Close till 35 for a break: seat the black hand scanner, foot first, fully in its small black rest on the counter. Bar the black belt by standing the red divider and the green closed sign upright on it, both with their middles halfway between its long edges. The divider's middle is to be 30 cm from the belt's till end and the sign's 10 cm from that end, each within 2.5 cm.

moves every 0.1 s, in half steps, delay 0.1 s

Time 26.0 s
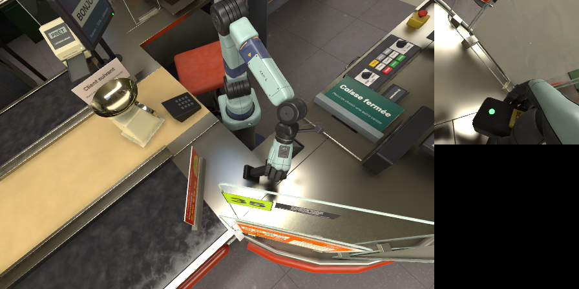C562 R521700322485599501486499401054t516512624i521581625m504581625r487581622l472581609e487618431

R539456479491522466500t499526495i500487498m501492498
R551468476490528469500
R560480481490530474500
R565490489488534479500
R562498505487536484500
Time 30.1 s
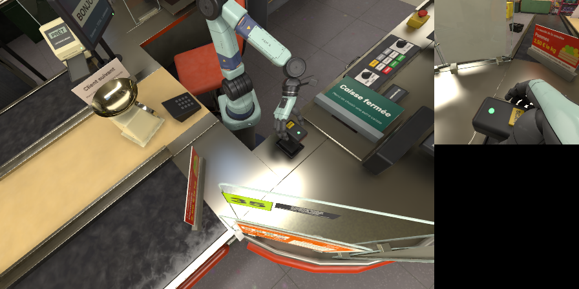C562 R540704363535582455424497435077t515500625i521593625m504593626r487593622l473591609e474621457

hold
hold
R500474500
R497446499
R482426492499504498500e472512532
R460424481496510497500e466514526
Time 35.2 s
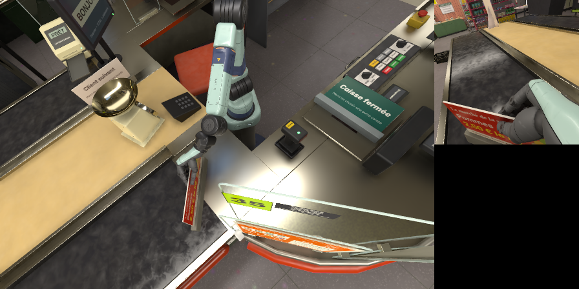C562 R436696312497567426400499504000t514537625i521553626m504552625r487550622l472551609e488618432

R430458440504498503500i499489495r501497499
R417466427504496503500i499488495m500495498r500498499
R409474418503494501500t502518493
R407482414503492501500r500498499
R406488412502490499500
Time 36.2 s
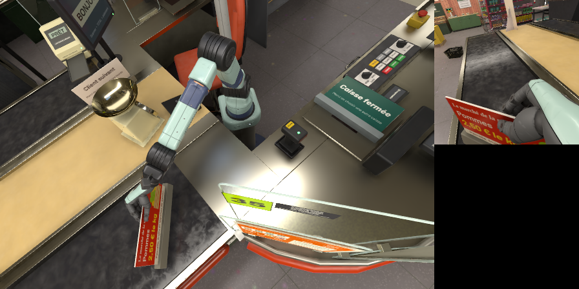C562 R398686274509571430401498485000t515538624i521553626m504551625r487549622l473549609e466630394

R440498444497458499500
R449498469496456500500
R457500489494456501500r501497498
R464502506494456501500
R468508517494460501500
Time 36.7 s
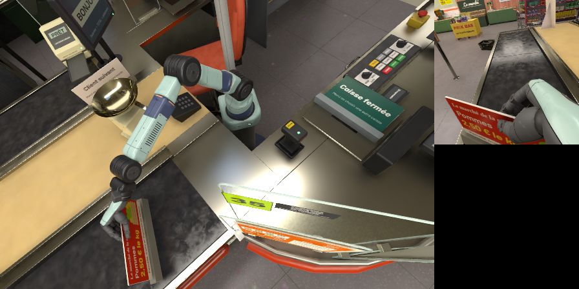C562 R385687265531570436412497453000t515538624i521553626m504551625r487549622l473549609e435643397

R470510521494464501500
R473516517494470501500
R470524507496476500500t501518493r500499499
R473526501497484499500
R485518497
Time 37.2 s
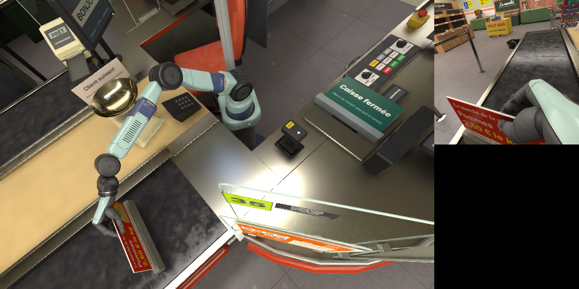C562 R378691268546568443426494433000t515538624i521553626m504551625r487549621l473549609e419655401

hold
R500502500
hold
hold
hold
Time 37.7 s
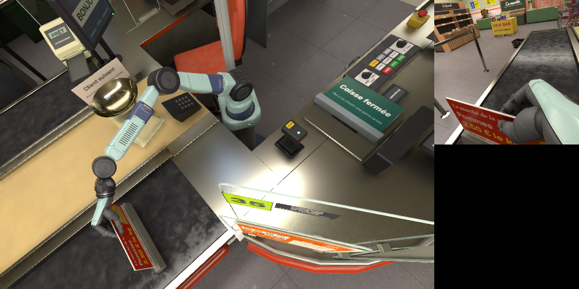C562 R377692268547567443427493431000t515538624i521553626m504551625r487549621l473549609e418656401

R487508498494496506500
R477518496489494509500
R478526498490494508500
R492522498
R498518501
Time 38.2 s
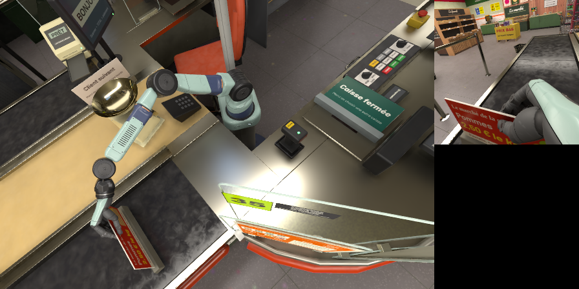C562 R374696268546566441430487430000t515538624i521553626m504551625r487549621l473549609e414661402

R500516500
R498510501
hold
hold
Rt500509497i500494498m500498499r500499500
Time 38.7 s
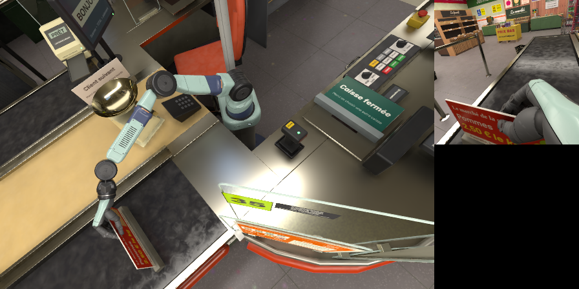C562 R374698268546566441430487430000t515538624i521553626m504551625r487549621l473549609e413662402

R500500500t499500500i500499500m500499500r500499500
Rt500498500i500502500m500502500r500502500l500502500
Rt500496500i500504500m500504500r500505500l499504500
Rt500491500i500515501m500509499r500511500l500513500
Rt500477499i500522499m500519500r500521501l499525500
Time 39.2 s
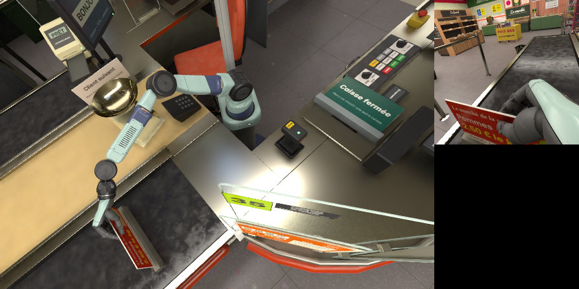C562 R374698268546566441430487430008t515533624i521558626m504555625r487554621l472554609e413662402

Rt500479500i500521499m500523500r500524501l499524501
Rt500487500m500519501
Rm500510500r500511500l501510499
hold
Rl501504499
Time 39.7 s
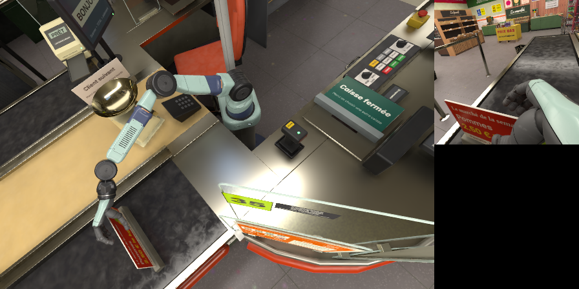C562 R374698268546566441430487430050t515514625i521579625m504579625r487579622l472580609e413662402

hold
hold
hold
R505474502t500495500i500505500m500505500r500505500l500505500
R512446505501498502500
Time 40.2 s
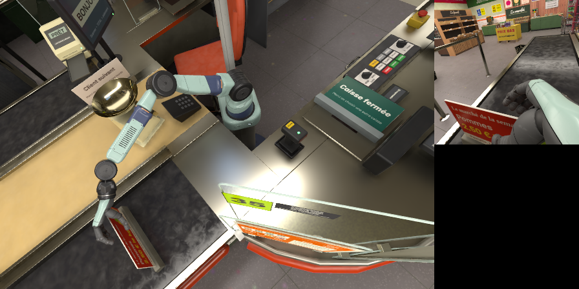C562 R374697268547566442430487430051t515514625i521580625m504580625r487581622l472583609e414661402

R525418512504494503500
R537410518507490505500
R559408524509484509500
R580416529513478511500
R598434533515472515500
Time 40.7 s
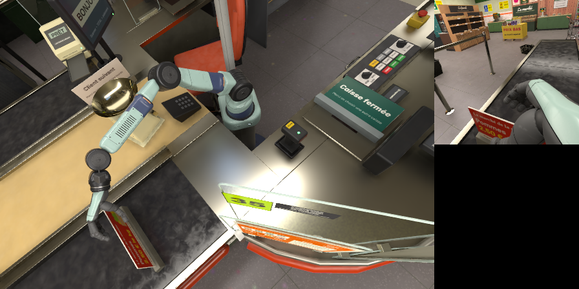C562 R385677273548572450438488422059t515510625i521584625m504584625r487585622l472587609e422650404

R609450536516468516500
R617468538516466516500
R618480540516464516500
R621490541514464517500
R619498542513462516500
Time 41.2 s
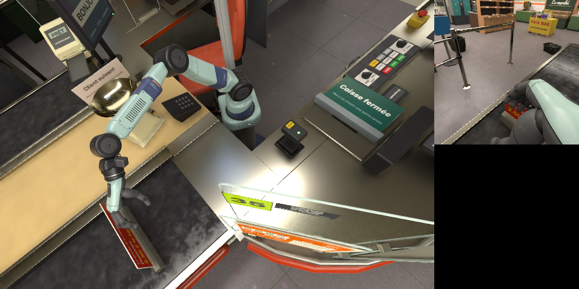C562 R412670283548584473463491407059t515510625i521584625m504584625r487585622l472587609e433639411

R621504541510462515500
R621508541510462515500e531474527
R621510541508464514500e531476527
R619512542508464514500e530476525
R619514542507462512500
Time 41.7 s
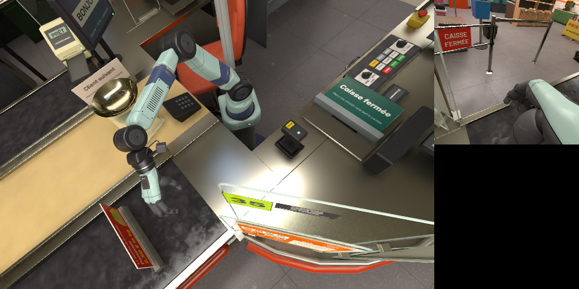C562 R441672293542591493493496400059t515510625i521584625m504584625r487585622l472587609e441632417

R620516544504462511500
R620518544503462510500
R620518544501464511500
R620518544500462509500
R618518544499462510500e525488516
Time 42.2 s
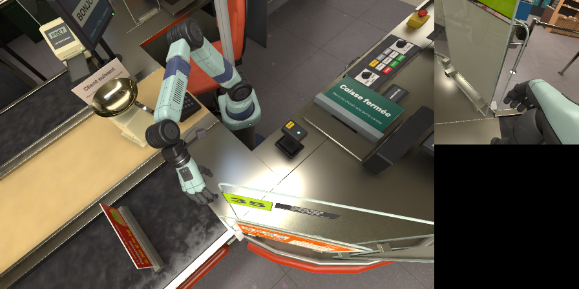C562 R469677304533594507524498403059t515510625i521584625m504584625r487585622l472587609e449627422

R617520547499462507500e521490513
R617520547498464508500e520490512
R618520549498464508500
R618520549497462506500
R618520549497462506500
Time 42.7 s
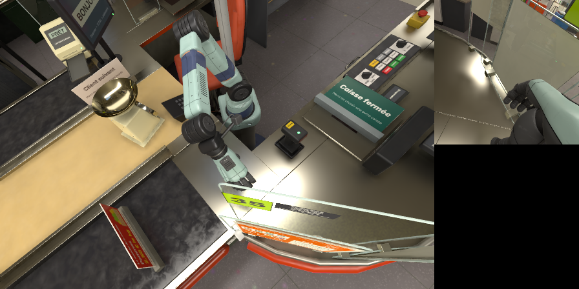C562 R497681316523596513553499415059t515510625i521584625m504584625r487585622l472587609e454624425

R617522550497462506500
R618520552497464506500
R616520553497464506500
R617520554496462505500
R615522555494462506500
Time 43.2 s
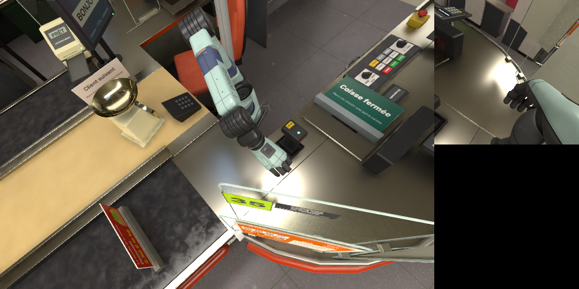C562 R524686329513598516576501435059t515510625i521584625m504584625r487585622l472587609e459623424

R613520556494464506500
R614520558495464507500
R612520559495464507500
R613520561495464507500
R613520563494464506500
